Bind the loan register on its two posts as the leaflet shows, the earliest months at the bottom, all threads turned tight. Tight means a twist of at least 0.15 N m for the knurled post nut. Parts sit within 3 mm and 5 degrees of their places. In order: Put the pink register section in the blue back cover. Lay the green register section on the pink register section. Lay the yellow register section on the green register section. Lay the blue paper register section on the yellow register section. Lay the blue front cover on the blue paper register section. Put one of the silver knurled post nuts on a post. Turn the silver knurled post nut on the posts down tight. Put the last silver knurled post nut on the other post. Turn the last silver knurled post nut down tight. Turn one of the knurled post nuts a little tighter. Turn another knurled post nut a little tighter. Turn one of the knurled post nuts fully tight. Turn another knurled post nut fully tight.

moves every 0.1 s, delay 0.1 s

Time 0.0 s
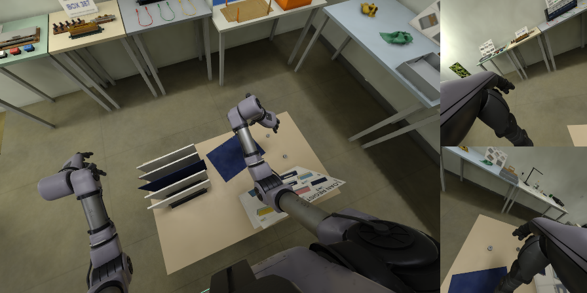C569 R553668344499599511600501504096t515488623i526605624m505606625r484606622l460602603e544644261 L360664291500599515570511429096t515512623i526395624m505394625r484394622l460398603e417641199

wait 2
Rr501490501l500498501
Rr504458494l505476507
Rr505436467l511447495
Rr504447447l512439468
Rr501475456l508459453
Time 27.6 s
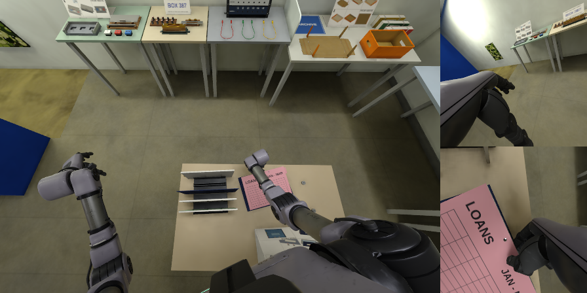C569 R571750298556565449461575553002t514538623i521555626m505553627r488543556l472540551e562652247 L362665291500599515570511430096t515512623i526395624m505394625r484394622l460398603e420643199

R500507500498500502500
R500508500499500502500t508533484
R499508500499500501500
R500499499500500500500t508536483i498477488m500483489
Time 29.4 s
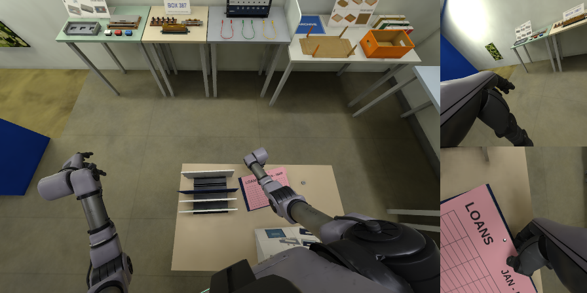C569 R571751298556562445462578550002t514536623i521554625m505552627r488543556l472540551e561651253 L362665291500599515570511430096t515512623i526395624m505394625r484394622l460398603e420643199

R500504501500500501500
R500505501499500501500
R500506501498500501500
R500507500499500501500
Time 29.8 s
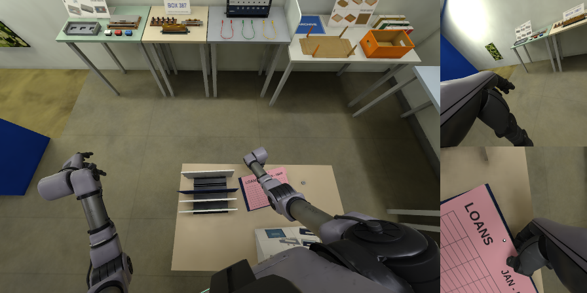C569 R571752298556561444462579548002t514536624i521553625m505551626r488543556l472540551e559650255 L362665291500599515570511430096t515512623i526395624m505394625r484394622l460398603e420643199

R500498500
hold
hold
R500500501501500501500
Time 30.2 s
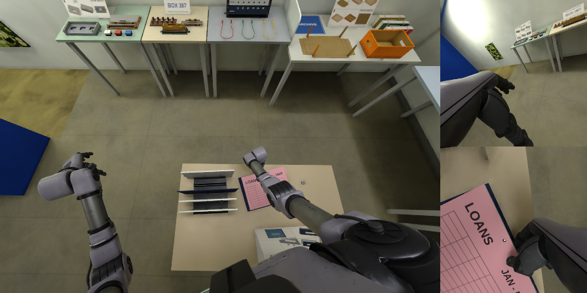C569 R571752298556560442463580547002t514536623i521554625m505552626r488543556l472540551e559649257 L362665291500599515570511430096t515512623i526395624m505394625r484394622l460398603e420643199

Rt507535483
hold
R500500501501499502500
R500500501501500503500
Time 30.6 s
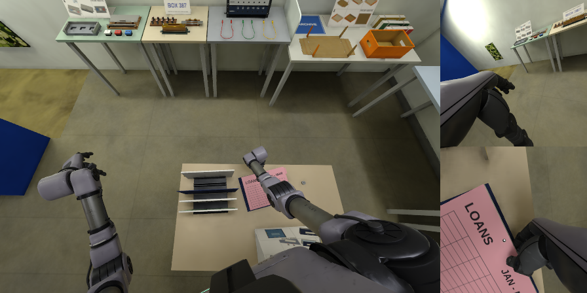C569 R571752298556560443463580547002t514536623i521554625m505552626r488543556l472540551e559649257 L362665291500599515570511430096t515512623i526395624m505394625r484394622l460398603e420643199

R500499501
R500499502502501502500
hold
R499500502502501502500
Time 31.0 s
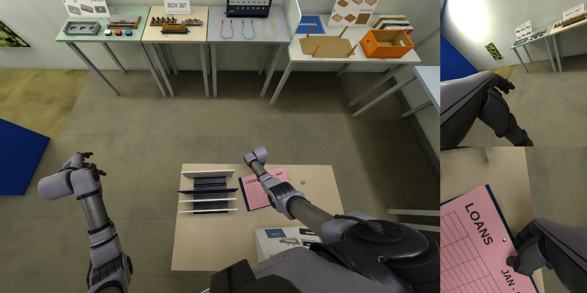C569 R571751298555561442462579547002t514536624i521554625m505552626r488543556l472540551e560650256 L362665291500599515570511430096t515512623i526395624m505394625r484394622l460398603e420643199

R499501502
hold
R499502502500500501500
R499504502499500501500
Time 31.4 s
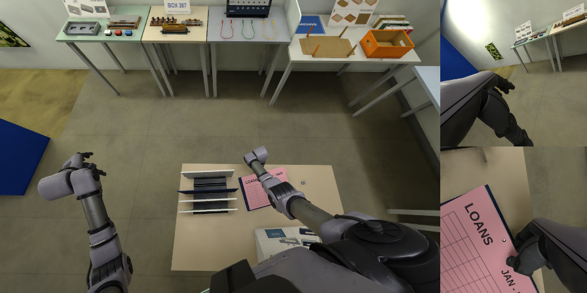C569 R571752298555560442462580547002t514536624i521554625m505552626r488543556l472540551e559649257 L362665291500599515570511430096t515512623i526395624m505394625r484394622l460398603e420643199

R499505502499500501500
R499506502499500501500
R500499500501500501500
R500498500501500502500t506539481i499482491m500483488
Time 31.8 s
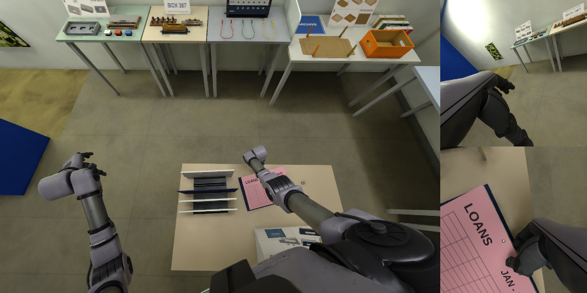C569 R571752299555559441463581545002t515535624i521552625m505551626r488543556l472540551e557647261 L362665291500599515570511430096t515512623i526395624m505394625r484394622l460398603e420643199

hold
R500501501t505536482i498479490m500481487
hold
hold
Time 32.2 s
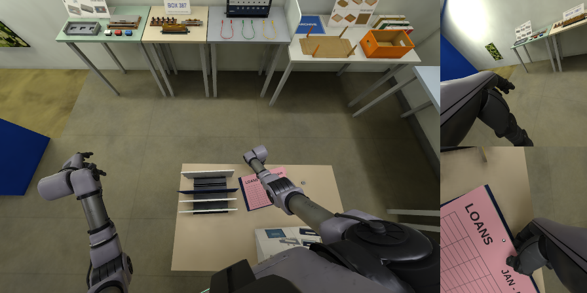C569 R571752298555559440463581545002t514536624i521554626m505552626r488543556l472540551e558648260 L362665291500599515570511430096t515512623i526395624m505394625r484394622l460398603e420643199

hold
R500500501500500501500
hold
R500500500501501501500
R500500499
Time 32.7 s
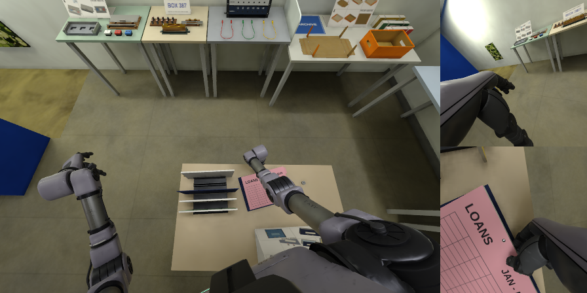C569 R571752298555558439463581545002t514536624i521554626m505552626r488543556l472540551e558647261 L362665291500599515570511430096t515512623i526395624m505394625r484394622l460398603e420643199

R500500499501501501500
R500501499501501502500
hold
R500502500500501501500t506535483i498477489m500479486
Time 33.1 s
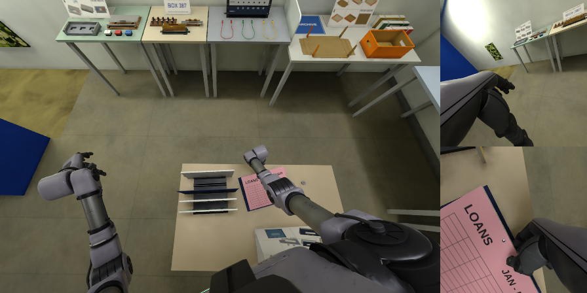C569 R571751298553559439463581546002t514536624i521554626m505552626r488543556l472540551e558648260 L362665291500599515570511430096t515512623i526395624m505394625r484394622l460398603e420643199

R500504500499500500500
R500505500499500500500
R500505500499500501500
R500504500499500501500e487483532
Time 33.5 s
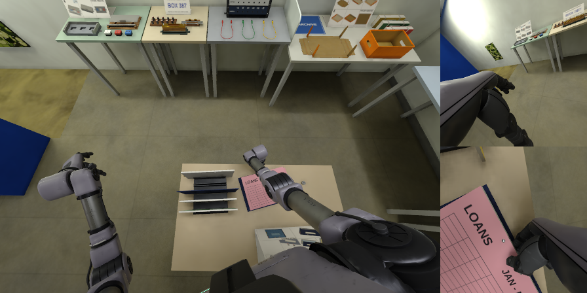C569 R571753298554557438464582544002t514536624i521554626m505552626r488543556l472540551e557646264 L362665291500599515570511430096t515512623i526395624m505394625r484394622l460398603e420643199

Re490484526
R500501500
hold
hold
